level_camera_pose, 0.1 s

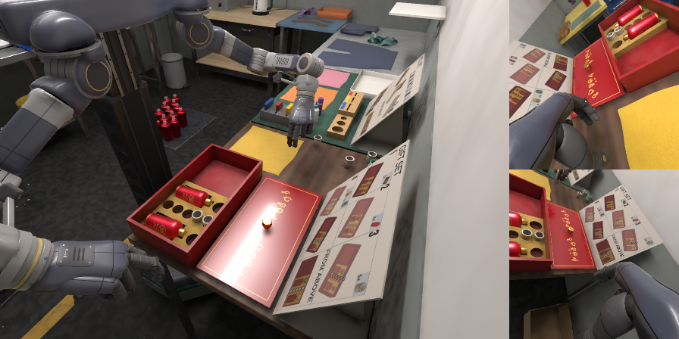R -222 429 200, 1 100 0, 93 0 37, 96, tips 15 -12 123, 23 106 124, 6 106 125, -10 40 66, -21 39 60. L 136 521 749, 1 100 -1, 27 1 96, 46, tips 15 -16 124, 24 -78 125, 6 -78 125, -10 -40 66, -21 -39 60. Base. Camera 631, 0 66 75, 100 0 0
R444607300501600500593500537096t500500500i500500500m500500500r500500500l500500500 L534630437501600499527501596046t500500500i500500500m500500500r500500500l500500500 B500500500

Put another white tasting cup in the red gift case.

L544630446501600500528500596046r500500499
